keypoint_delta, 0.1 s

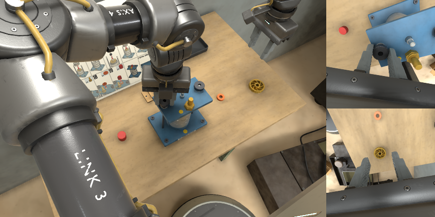R 295 513 496, 0 100 0, -50 0 86, 44. L 20 551 336, 0 100 0, 100 0 -2, 29. Camera 739, 2 87 49, 100 -3 0

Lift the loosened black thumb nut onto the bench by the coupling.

R500500500500499500500499500 L501498499488501502510501499
